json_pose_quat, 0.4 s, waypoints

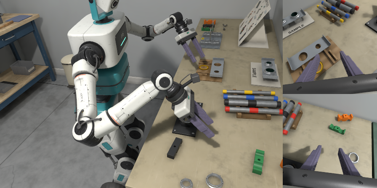R 539 -400 982, 63 -1 -78, -2 -100 0, 55. L 519 196 954, 50 -41 -76, -63 -78 0, 66. Base. Camera 455 -1020 1584, -19 79 -58, 98 17 -10
{"right": {"position": [0.539, -0.400, 0.982], "rotation": [0.001, 0.943, -0.008, 0.332], "gripper": 0.055}, "left": {"position": [0.519, 0.196, 0.954], "rotation": [0.114, 0.885, -0.315, 0.324], "gripper": 0.066}, "base": [0.000, 0.000, 0.000]}

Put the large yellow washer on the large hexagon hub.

{"right": {"position": [0.539, -0.399, 0.983], "rotation": [0.001, 0.943, -0.009, 0.331]}, "left": {"position": [0.535, 0.263, 0.938], "rotation": [0.099, 0.897, -0.276, 0.329]}}
